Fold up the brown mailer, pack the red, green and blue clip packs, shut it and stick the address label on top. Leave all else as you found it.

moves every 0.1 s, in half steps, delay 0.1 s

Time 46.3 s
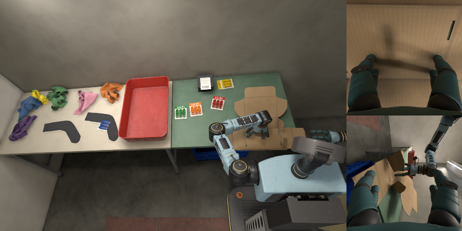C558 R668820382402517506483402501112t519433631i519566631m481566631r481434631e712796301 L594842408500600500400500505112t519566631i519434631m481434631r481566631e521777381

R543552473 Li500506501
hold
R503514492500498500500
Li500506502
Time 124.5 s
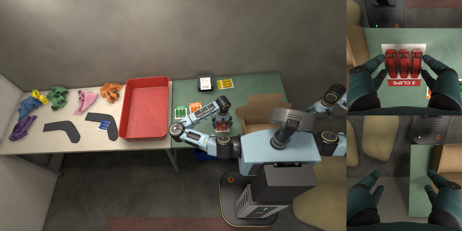C558 R666791408500600500400500503093t519445631i519554631m481554631r481446631e713753346 L538813411500599489400500502074t518544631i519454631m481454631r481545631e468772385

L636504446e599510617
L646504461500498500500e619502624
L648506471504500498500e633492616
L651508478508500499500e643490603
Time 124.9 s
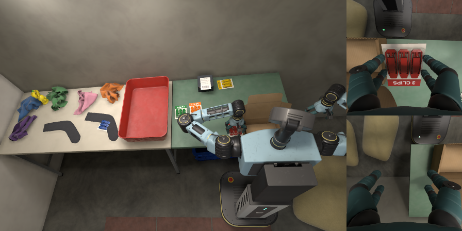C558 R666791408500600500400500503093t519445631i519554631m481554631r481446631e713752346 L559813404499599489400499501074t518544631i519454631m481454631r481545631e485774403

L651510483510500498500e650490585
L651510487513500499500e651498567
L651510489513500499500e653500549
L651510489514500496500e652498532
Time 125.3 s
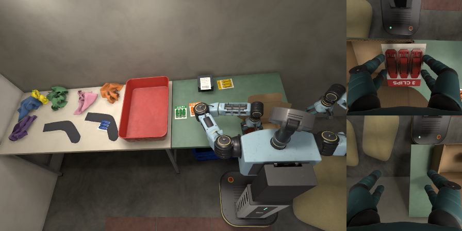C558 R666791408500600500400500503093t519445631i519554631m481554631r481446631e713753346 L586815403499600495400499501074t518544631i519454631m481454631r481545631e510773415

L627508488512500497500
L582506489
L540504492
hold
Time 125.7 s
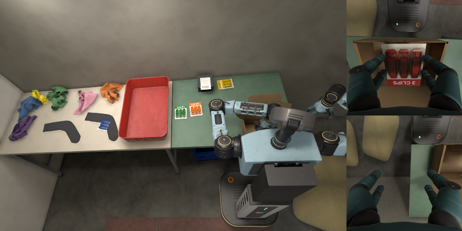C558 R667791408500600500400500503093t519445631i519554631m481554631r481446631e713752346 L599815402499600499400499501074t518544631i519454631m481454631r481545631e526772417

hold
hold
L501524513
L501548528
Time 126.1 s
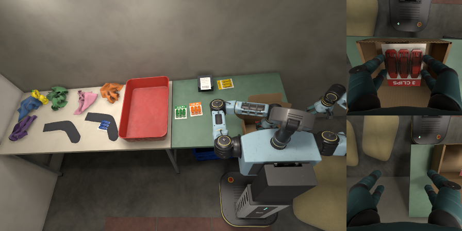C558 R666791408500600500400500503093t519445631i519554631m481554631r481446631e713752346 L600816402500600500400500501074t518544631i519454631m481454631r481545631e527772417

L499574529
L499588518
L499594507
L498594501
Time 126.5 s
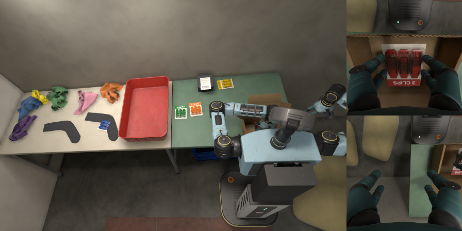C558 R666791408500600500400500503093t519445631i519554631m481554631r481446631e713752346 L600828406499600499400499501074t518544631i519454631m481454631r481545631e525778416

L497580499
L497562497
L497538497
L498520496
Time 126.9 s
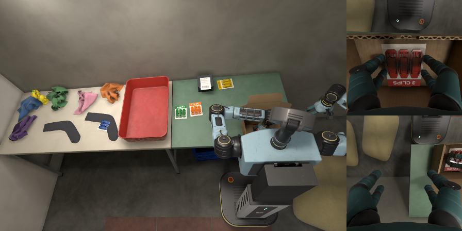C558 R666791408500600500400500503093t519445631i519554631m481554631r481446631e713752346 L600839406500600499400500501074t518544631i519454631m481454631r481545631e525782414

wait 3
Lt500492500i500513500m500513500r500488500
Lt500497500i500504500m500504500r500496500
Lt500501500i500499500m500499500r500501500
Lt500503500i500497500m500497500r500503500
Lt500505500i500496500m500496500r500505500
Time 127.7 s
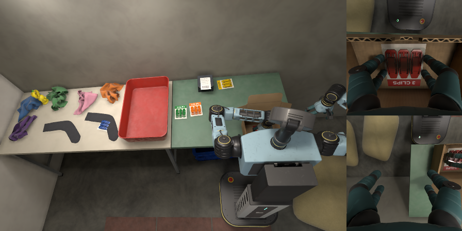C558 R666791408500600500400500503093t519445631i519554631m481554631r481446631e713752346 L600840406500600500400500501078t518546631i519452631m481452631r481547631e525783414

Lt500510500i500491500m500491500r500509500
Lt500507500i500494500m500494500r500507500
Li500497500m500497500r500504500
hold
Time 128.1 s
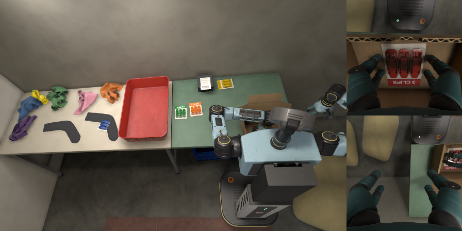C558 R666791408500600500400500503093t519445631i519554631m481554631r481446631e713752346 L600840406500600500400500501093t518555631i519445631m481446631r481554631e525783414

hold
L498494496
L498456496
L497410497
L495378498
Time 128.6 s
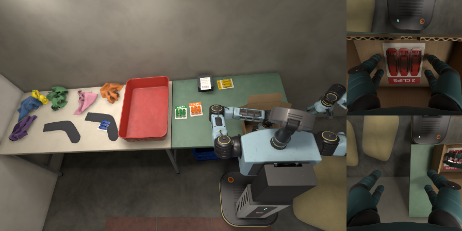C558 R666791408500600500400500503093t519445631i519554631m481554631r481446631e713752346 L600835406500600500400500501093t518555631i519445631m481446631r481554631e525780415

L488370496e492440518
L458394494496500502500
L425424492494500500500
L390458490489500500500
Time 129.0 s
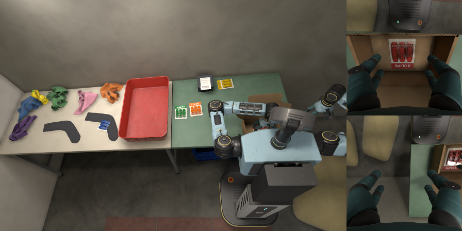C558 R666791408500600500400500503093t519445631i519554631m481554631r481446631e713752346 L595817406500600499400500501093t518555631i519445631m481446631r481554631e521773417

L365478489489500500500
L352490488487500501500
L348496488488500503500
L347498492488500503500
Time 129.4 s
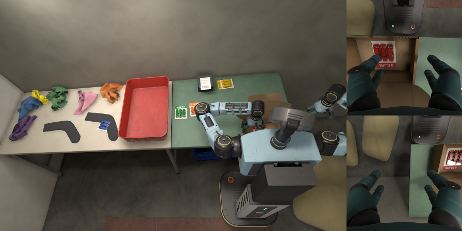C558 R666791408500600500400500503093t519445631i519554631m481554631r481446631e713752345 L574813405501600493400501501093t518555631i519445631m481446631r481554631e498773411

L348498499490500502500
L348500509493500503500
L348500520
L350502530
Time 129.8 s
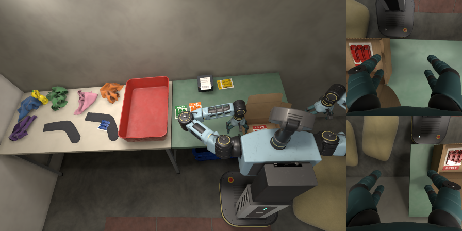C558 R666791408500600500400500503093t519445631i519554631m481554631r481446631e713752345 L550813406501599488400501501093t518555631i519445631m481446631r481554631e475769395

L352502540
L357504551501500502500
L361506562503500503500
L366508573505500502500
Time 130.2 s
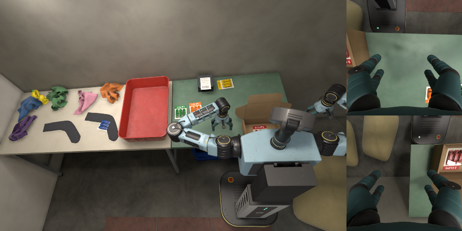C558 R666791408500600500400500503093t519445631i519554631m481554631r481446631e713752346 L525813416501599488400501501093t518555631i519445631m481446631r481554631e463763376

L371510580507500501500
L373510585507500501500
L374510587508500503500
L374510587508500503500
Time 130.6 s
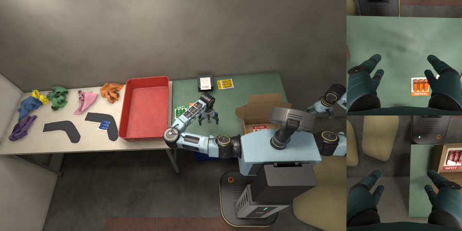C558 R666791408500600500400500503093t519445631i519554631m481554631r481446631e713752346 L508814428501600491400501501093t518555631i519445631m481446631r481554631e460761369

L376510587508500503500
L376512587510500502500
L377512588
L378512588510502502500e521516556
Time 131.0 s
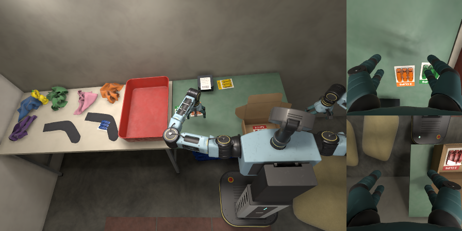C558 R666791408500600500400500503093t519445631i519554631m481554631r481446631e713752346 L489815443501600494400501502093t518555631i519445631m481446631r481554631e461761370

L378512586e527512571
L378512586510502502500
L384510581
L415506557507500501500
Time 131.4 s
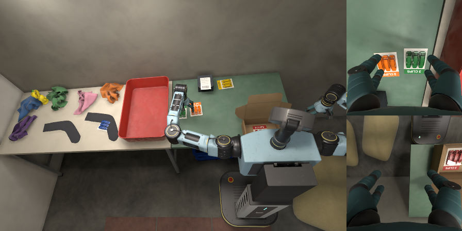C558 R666791408500600500400500503093t519445631i519554631m481554631r481446631e713753346 L468817459501600498400501503093t518555631i519445631m481446631r481554631e463763378

L451506529
hold
hold
hold
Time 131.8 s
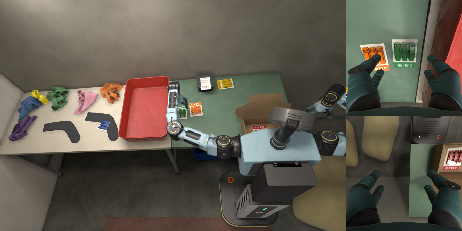C558 R666791408500600500400500503093t519445631i519554631m481554631r481446631e713753346 L464817461501600499400501503093t518555631i519445631m481446631r481554631e465763381

hold
L502540499t500497500i500503500m500502500r500497500
L504576500501498502500t500493501i500509501m500509501r500491501
L504604500t500497500i500503500m500503500r500497500
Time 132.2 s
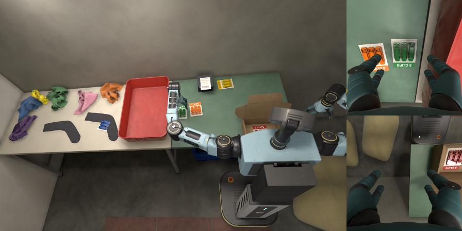C558 R666791408500600500400500503093t519445631i519554631m481554631r481446631e713753346 L464824462500600499400500502084t518550631i519450632m481450632r481550632e465764382

L501606497t500501500i500499500m500499500r500501500
L498596496m500497499
L496580495
L496554495
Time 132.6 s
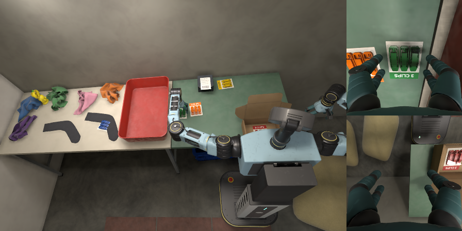C558 R666791408500600500400500503093t519445631i519554631m481554631r481446631e713753346 L464838462500600499400500502088t518552631i519448632m481448631r481552632e467769383

hold
hold
hold
hold
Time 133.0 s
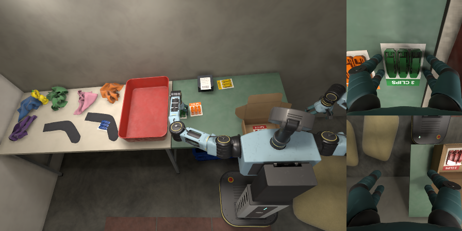C558 R666791408500600500400500503093t519445631i519554631m481554631r481446631e713753346 L464841462500600500400500502089t518552631i519447632m481448631r481552632e468770384

hold
hold
L502500495
L503500497
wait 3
Lt500495500i500504499m500506500r500496499
Lt500489500i500510499m500512500r500490499
Lt500489500i500511500m500512500r500489500
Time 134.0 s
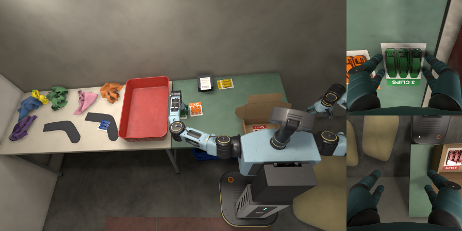C558 R666791408500600500400500503093t519445631i519554631m481554631r481446631e713753346 L464841463500600500400500502080t518547631i519451631m481452631r481548631e468770384

Lt500499500i500512500m500501500r500488500
Lt500497500i500506500m500506500r500495500
Lt500492500i500512500m500514500r500489500
Lt500488500i500518500m500520500r500482500
hold
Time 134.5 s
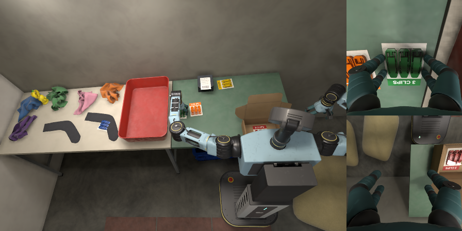C558 R666791408500600500400500503093t519445631i519554631m481554631r481446631e713753346 L464841463500600500400500502075t518545631i519455631m481455631r481546631e468771384

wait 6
L500492496
L500454496
L502410495
L509376490
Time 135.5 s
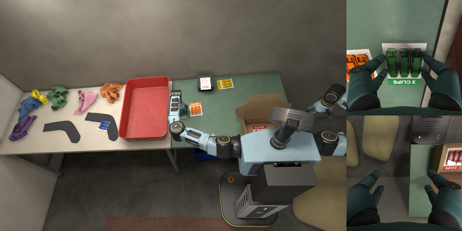C558 R666791408500600500400500503093t519445631i519554631m481554631r481446631e713753346 L464836463500600500400500502074t518545631i519455631m481455631r481546631e467769383

L519366483
L545384462497500499500
L571412442496500500500
L596448423493500499500e490482480
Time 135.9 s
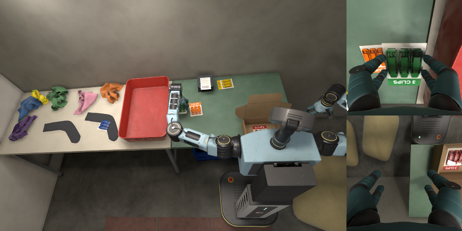C558 R666791408500600500400500503093t519445631i519554631m481554631r481446631e713753346 L469817458500600499400500502074t518545631i519455631m481455631r481546631e464763378

L609474413493500499500
L615490407493500499500
L617498406493500499500
L619500405493500499500
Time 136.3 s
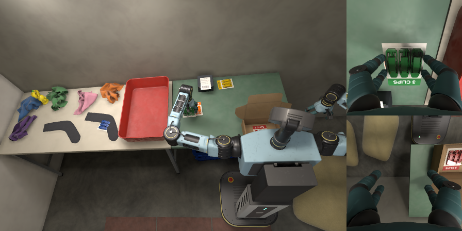C558 R666791408500600500400500503093t519445631i519554631m481554631r481446631e713752346 L487813445499600497400499502074t518545631i519455631m481455631r481546631e461760371

L619500405492498497500
L619500405492498497500
L619500405490500498500
L619502405
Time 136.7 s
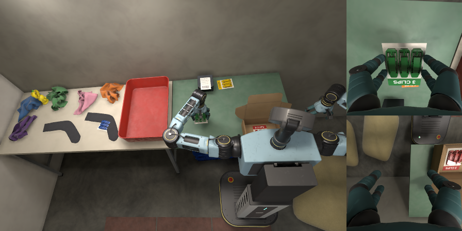C558 R666791408500600500400500503093t519445631i519554631m481554631r481446631e713752346 L506813430499600493400499501074t518545631i519455631m481455631r481546631e460760369

L619502405491500499500
L620502409
L624500413493498499500e533526579
L629500425e547532597
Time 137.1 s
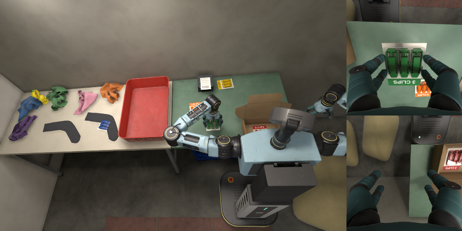C558 R666791408500600500400500503093t519445631i519554631m481554631r481446631e713752346 L524813416499599490400499501074t518545631i519455631m481455631r481546631e462763375

L635500435495500498500e563534615
L640502446e583538626
L643504453e601538629
L646504461501500497500
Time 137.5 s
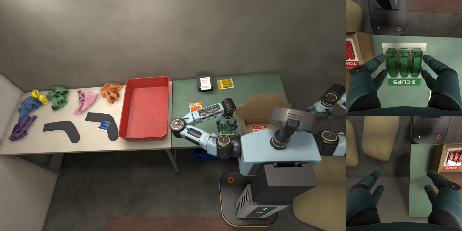C558 R666791408500600500400500503093t519445631i519554631m481554631r481446631e713753346 L546813407499599488400499501074t518545631i519455631m481455631r481546631e473768392

L649504468504500498500
L650506476507500497500
L651508483510500498500
L652510484512500497500
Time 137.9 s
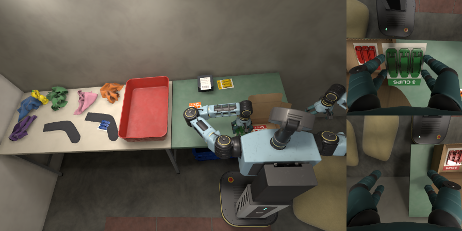C558 R666791408500600500400500503093t519445631i519554631m481554631r481446631e713753346 L569813404499600491400499500074t518545631i519455631m481455631r481546631e495772409

L651510487512500497500
L651510487512500497500
L642510488512500497500
L604508489
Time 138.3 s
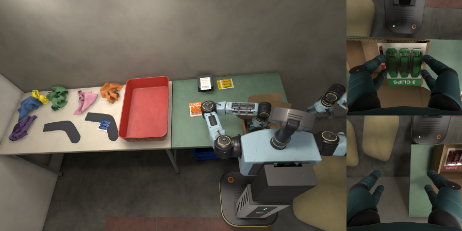C558 R666791408500600500400500503093t519445631i519554631m481554631r481446631e713753346 L595815403499600498400499500074t518545631i519455631m481455631r481546631e520773417

L559504491
hold
L507502495
L501502497501500497500
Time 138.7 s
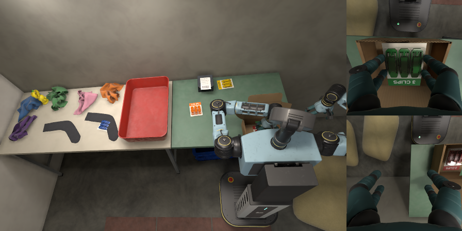C558 R666791408500600500400500503093t519445631i519554631m481554631r481446631e713753346 L600815402499600499400499500074t518545631i519455631m481455631r481546631e527773417

hold
hold
L498528516
L498556531
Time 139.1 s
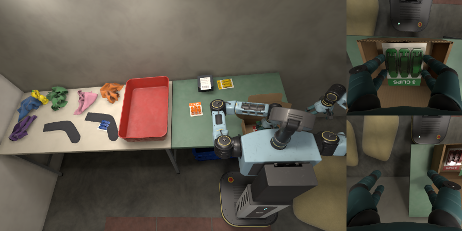C558 R666791408500600500400500503093t519445631i519554631m481554631r481446631e713753346 L600817403500600499400500500074t518545631i519455631m481455631r481546631e527773417

L498590531
L497608519e485534489
L498600505
L497580499
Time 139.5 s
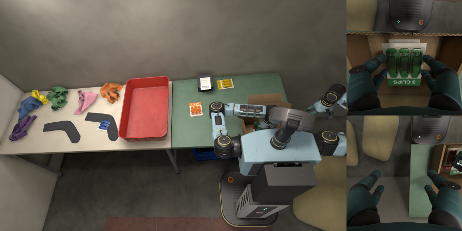C558 R666791408500600500400500503093t519445631i519554631m481554631r481446631e713753346 L600831407500600499400500500074t518545631i519455631m481455631r481546631e525779416

L497548497
hold
L498510496
hold
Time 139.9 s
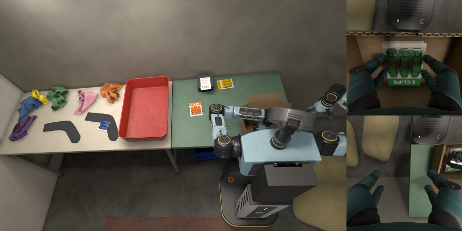C558 R666791408500600500400500503093t519445631i519554631m481554631r481446631e713752346 L600837407500600499400500500074t518545631i519455631m481455631r481546631e524781415

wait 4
L497502497
hold
hold
L497502497
hold
hold
Lt500494500i500508500m500509500r500491500
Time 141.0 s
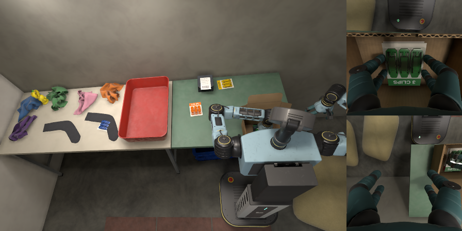C558 R666791408500600500400500503093t519445631i519554631m481554631r481446631e713752346 L600837407500600500400500500077t518547631i519453631m481454631r481547631e524781415

Lt500501500i500501500m500501500r500501500
Lt500502500i500498500m500498500r500502500
Lt500504500i500496500m500496500r500504500
Lt500508500i500492500m500492500r500508500
Lm500492500
Lt500504500m500495500r500504500
Li500498500
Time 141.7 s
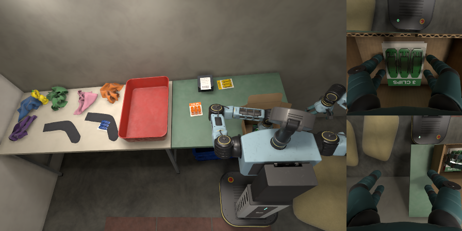C558 R666791408500600500400500503093t519445631i519554631m481554631r481446631e713752346 L600837407500600499400500500092t518554631i519446631m481446631r481554631e524781415

hold
hold
L498476496
L498434496
L495396498
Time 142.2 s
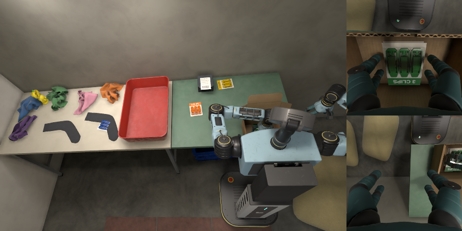C558 R666791408500600500400500503093t519445631i519554631m481554631r481446631e713752346 L600834407500600500400500500093t518554631i519445631m481446631r481554631e524780415

L486376497
L461384495498502501500
L425406492496502502500e433444506
L394432490494500502500e399444497
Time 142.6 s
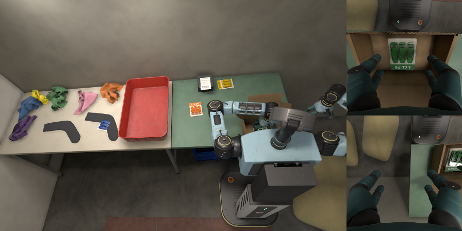C558 R666791408500600500400500503093t519445631i519554631m481554631r481446631e713752346 L595815407501600499400501501093t518554631i519445631m481446631r481554631e521772417

L372450489492500501500e373456481
L363456488490500502500e362468466
L359460489490500502500
L360458498
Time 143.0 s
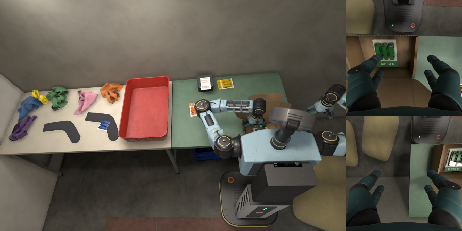C558 R666791408500600500400500503093t519445631i519554631m481554631r481446631e713753346 L575807406501600495400501501093t518554631i519445631m481446631r481554631e500766413

L363456509
L367452525
L374448542501502502500
L380444555505502502500
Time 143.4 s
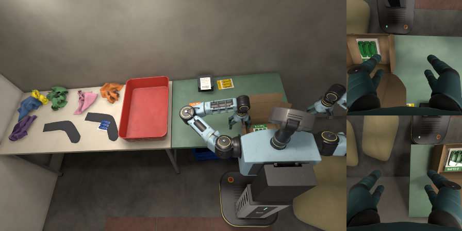C558 R666791408500600500400500503093t519445631i519554631m481554631r481446631e713753346 L554799409501600494400501501093t518554631i519445631m481446631r481554631e480762401

L383442562507502501500
L384442566510502502500
L384442566509502501500
L401452554
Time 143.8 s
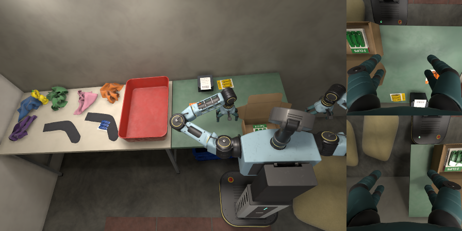C558 R666791408500600500400500503093t519445631i519554631m481554631r481446631e713753346 L536790420501600498400501503093t518554631i519445631m481446631r481554631e469758388

L436470533505500502500
L468486516
hold
hold
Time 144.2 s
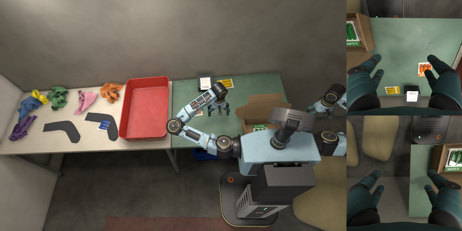C558 R666791408500600500400500503093t519445631i519554631m481554631r481446631e713753346 L528786425500600500400500503093t518554631i519445631m481446631r481554631e466757384

hold
hold
B500502500
B499507500
B499513500
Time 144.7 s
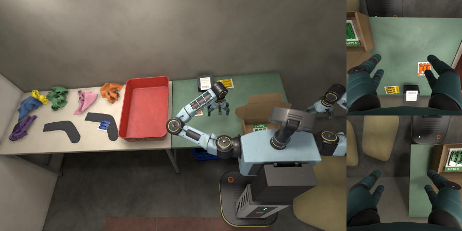C558 R666791408500600500400500503093t519445631i519554631m481554631r481446631e712753346 L528786425499600500400499503093t518554631i519445631m481446631r481554631e465757384

B498518500
B498522500
B497527500
B496532500
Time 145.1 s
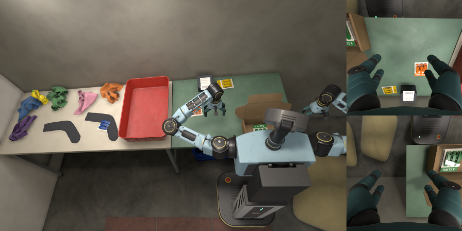C558 R658791408500600500400500503093t519445631i519554631m481554631r481446631e703753345 L520786424499600500400499503093t518554631i519445631m481446631r481554631e456757383

B496537499
L496502495 B496542499
B495546500
B494550500
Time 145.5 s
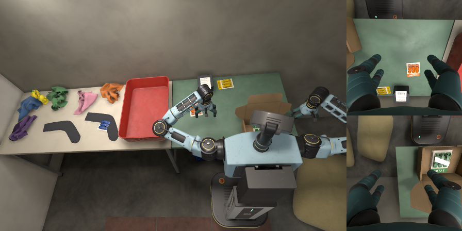C558 R642791406500600500400500503093t519445631i519554631m481554631r481446631e686753344 L504786423499600500400499503093t518554631i519445631m481446631r481554631e439757382

B494553500
B494557499
B494560500
B494564499
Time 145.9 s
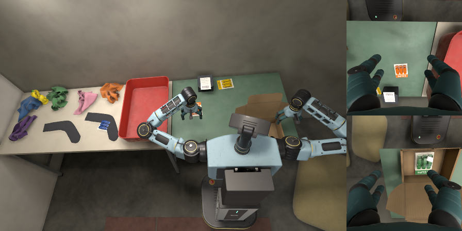C558 R616792404500600500400500503093t519445631i519554631m481554631r481446631e662753341 L479786421499600500400499503093t518554631i519445631m481446631r481554631e416757380

B493566500
B492568499
B492570500
B492572499
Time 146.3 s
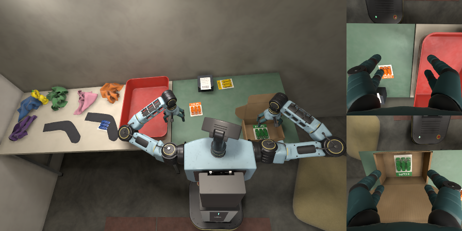C558 R591791402500600500400500503093t519445631i519554631m481554631r481446631e634753339 L453786419500600500400500503093t518554631i519445631m481446631r481554631e388757379

B492574500
B492575499
B492576500
B492576499
